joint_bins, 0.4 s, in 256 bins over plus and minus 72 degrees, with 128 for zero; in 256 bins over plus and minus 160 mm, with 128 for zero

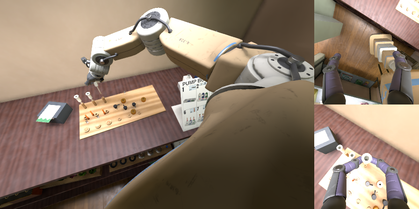R joints 91 15 -117 60 -37 -17 -136, 662 -197 1007, 67 4 -74, 6 -100 0, 12, tips 0 -15 145, 0 14 146. L joints 155 29 -132 97 -84 52 -131, 355 313 1280, 0 0 -100, 0 -100 0, 126, tips 0 75 146, 0 -74 147. Torso joints 607. Base. Head -48 53. Camera 67 -54 1468, 40 -45 -80, -74 -67 0

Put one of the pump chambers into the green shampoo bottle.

143 149 131 151 113 123 139 1 128 128 128 128 128 128 128 128 128 128 128 128 128 255 128 128 128 128 128 128 128 128 128 128 128 128
